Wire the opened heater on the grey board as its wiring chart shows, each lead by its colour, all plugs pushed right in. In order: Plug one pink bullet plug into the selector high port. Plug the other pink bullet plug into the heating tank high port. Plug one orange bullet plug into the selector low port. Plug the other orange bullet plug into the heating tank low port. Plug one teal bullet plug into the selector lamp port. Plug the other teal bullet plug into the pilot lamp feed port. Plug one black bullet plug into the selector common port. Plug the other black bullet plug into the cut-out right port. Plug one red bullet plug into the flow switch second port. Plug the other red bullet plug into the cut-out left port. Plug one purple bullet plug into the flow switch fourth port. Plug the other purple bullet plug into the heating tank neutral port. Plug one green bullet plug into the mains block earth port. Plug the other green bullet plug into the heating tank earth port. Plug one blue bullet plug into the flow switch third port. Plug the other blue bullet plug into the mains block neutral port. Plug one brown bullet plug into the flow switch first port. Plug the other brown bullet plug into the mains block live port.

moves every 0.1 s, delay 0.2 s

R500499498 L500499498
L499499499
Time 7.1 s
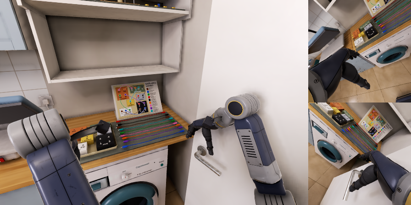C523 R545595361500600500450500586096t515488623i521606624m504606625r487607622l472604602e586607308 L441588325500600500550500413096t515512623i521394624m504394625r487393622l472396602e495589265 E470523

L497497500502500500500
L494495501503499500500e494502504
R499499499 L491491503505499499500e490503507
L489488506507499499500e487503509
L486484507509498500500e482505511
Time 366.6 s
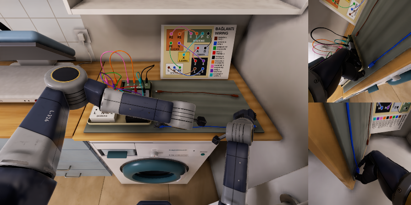C548 R606634332580561500500499600011t514528624i515566626m506543574r490540566l479539559e550636239 L502624332462593500501500400012t515472624i515434625m506456574r490460566l479461559e445562316 E500548

Rt501506500i501492500
Rt501505500i501491499
Rt501505500i502490499
Rt501506500i502488499
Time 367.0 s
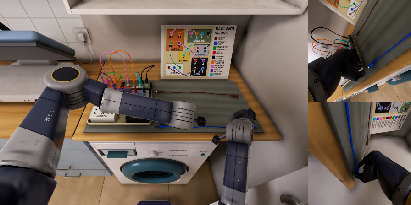C548 R606633332580561501500499600006t514533625i515563627m506544574r490540566l479539559e550636239 L502624332462593500501500400012t515472624i515434625m506456574r490460566l479461559e445562316 E500548

hold
Rt501504498i502489497
Rt502514495i504480493m500500498r500500498l500501499
Rt503523490i505472488m500500497r500500497l501500497
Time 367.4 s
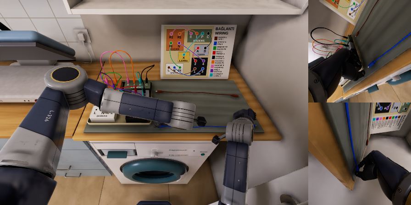C548 R606633332580561501500499600001t514536625i515560627m506544574r490540566l479539559e550636239 L502624331462593500501500400012t515472624i515434625m506456574r490460566l479461559e445562316 E500548

Rt503525489i506469485
R500503497i506468485m500500497r500500497l501500497 L501499499
R500499497498501502500i506468486m500500497r500500497 L507498499
R499494497499500504500m500500497l500500498 L513496498
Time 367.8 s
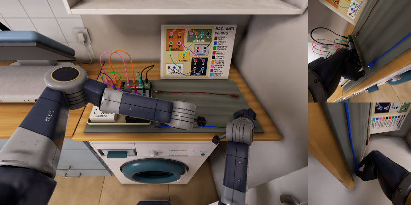C548 R606633332580561501500499600000t515538624i515559627m506544571r490540563l479539557e550636239 L502624331462593500501500400012t515472624i515434625m506456574r490460566l479461559e445562315 E500548

R499492498500500506500t503521491i505473488m500500497r500500497l500500498 L514496499499500499500
R497493499500501508500t502514495i503481493m500500497l500500498 L512497500
R495492500500500512500t502512496i503484494m500500497r500501497l500501498 L508500500
R495489499500500515500t502514496m500500497l500501498 L503504500
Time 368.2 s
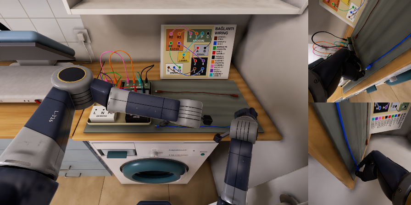C548 R606632331576565500500500600000t514537624i516558627m506544568r490540560l479539554e549636242 L506623331463593499501500400012t515472624i515434625m506456574r490460566l479461559e449562316 E500548

R495486499500500516500i502485495m500500497 L501503499
R495485499500500517500m500501498r499501498l500501499
R497486499499500517500
R498488499500500516500 L499500499
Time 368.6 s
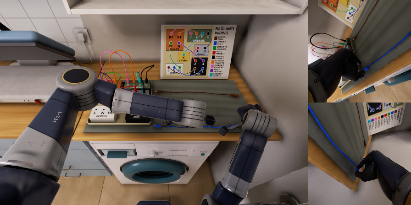C548 R603627331558581500500500600001t514535625i516557627m506544564r491541557l479540552e547635253 L509624332463593499501499400012t515472624i515434625m506456574r490460566l479461559e451563315 E500548

R498491499500500514500t503514495m500500499r500502499l500501499
R499494499500500512500
R499497499500500507500
hold
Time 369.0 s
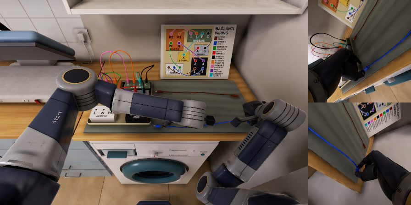C548 R601623331538593500500500600001t515535625i516558627m506545563r490542556l478542551e548630268 L509624332463593499501499400012t515472624i515434625m506456574r490460566l479461559e451563315 E500548

hold
L499502499500500505500
L498505500500501510500e516495499
R500499499 L498507500501501513500e523491498
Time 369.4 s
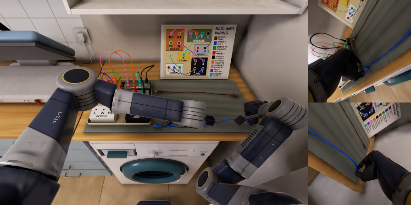C548 R601623331534594500500500600001t515536624i516558627m506545563r490543556l478542551e548629271 L509624332462593499501500400012t515472624i515434625m506456574r490460566l479461559e451563315 E500548

L499508500501501515500e527491496
L499509499500501516500e530492494
L499510499500500515500e532493492
L500511500500500515500
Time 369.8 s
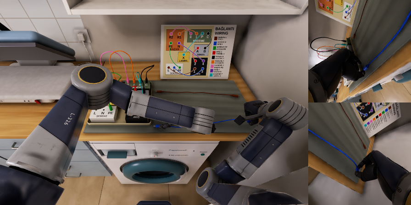C548 R601623331534594500500500600001t515536624i516558627m506545563r490543556l478542551e548629271 L508628332443582500500500400012t515472624i515434625m506456574r490460566l479461559e461560314 E500548

L501511500500500514500
L500511499501500513500
L500509498501500511500
L500505498500500506500
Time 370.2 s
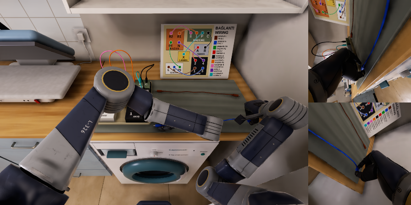C548 R601622331534594500500500600001t515536624i516558627m506545563r490543556l478542551e548629271 L507631332426567500500500400012t515472624i515434625m506456574r490460566l479461559e474560310 E500548

L499502499
hold
hold
Lt501495500i501505500
hold
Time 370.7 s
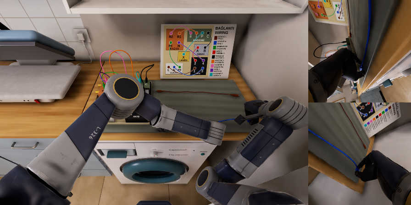C548 R601622331534594500500500600001t515536624i516558627m506545563r490543556l478542551e548629271 L507633332421561500500500400011t514472624i515434625m507456574r490460566l479461559e479564308 E500548

Li501505500
Lt501495500i501507500
Lt501495500i501507500
Li501508499
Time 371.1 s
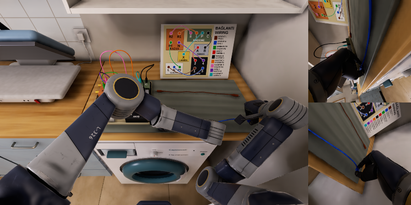C548 R601622331534594500500500600001t515536624i516558627m506545563r490543556l478542551e548629271 L507633332421561501500501400007t514468624i515436626m506456574r490460566l479461559e479564308 E500548

Lt500495500i501511499
Lt501500500
Lt500499499
Lt502489496i503515494m500500499r500500499l500500499
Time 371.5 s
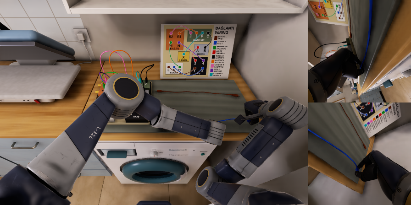C548 R601622331534594500500500600001t515536624i516558627m506545563r490543556l478542551e548629271 L508633332421561501500501400002t515464625i515439628m506456574r490460566l479461559e479563308 E500548

Lt503479492i504523490m500500497r500500497l501500497
Lt504472489i506530486
R495498500500500501500 L499500497499500499500t503475489m500500497r500500497
R489497501500500503500 L501498498499500497500t503476490i506530486m500500497r500500497l501499497
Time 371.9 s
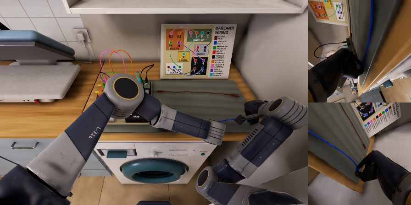C548 R601622331534594500500500600001t515536624i516558627m506545563r490543556l478542551e548629271 L507633333421561501500501400000t515463624i515441627m506456573r490460565l479461558e479563308 E500548

R486496502500500505500 L504496502499500493500m500500497
R488496503500500505500 L507495507500500488500t502483494i504523491m500500497r500500497
R490495505500500505500 L507494510500500483500t501489497i503515495m500500497r500500497l500500498e482490509
R490494509500500506500 L506494513500500481500t501488496m500500497l500500498e478488508
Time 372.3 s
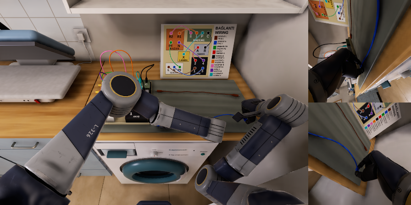C548 R597621332529596500500500600001t515536624i516558627m506545563r490543556l478542551e548628273 L509632333425566500500500400000t515463624i516441627m507456569r490460561l479460555e478563309 E500548

R489493513500500508500 L505493515500500481500m500500497r500499497l500500498
R488491518500500510500 L505491516500500481500m500500497l500499498
R488489522500500512500 L505489517500500481500
R490489526501500513500e498479526 L505488517500500481500
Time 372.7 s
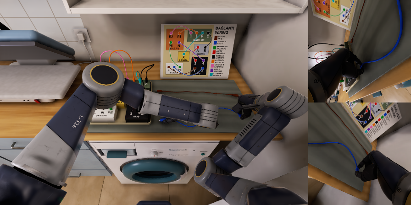C548 R592619338519598500500500600001t515536624i516558627m506545563r490543556l478542551e547625278 L513630340447585500500500400000t514464625i517442627m507456565r491460558l479460552e468558312 E500548

R492491528501500514500 L505487517500500481500t503487496m500499499r499498499l500499499
R493492528500500515500 L504486517501500481500
R496493527500501515500t502515495i503484494 L504486516501500481500e473499502
R497494526501500514500t502518494i503481493 L505485516500500481500e473497500
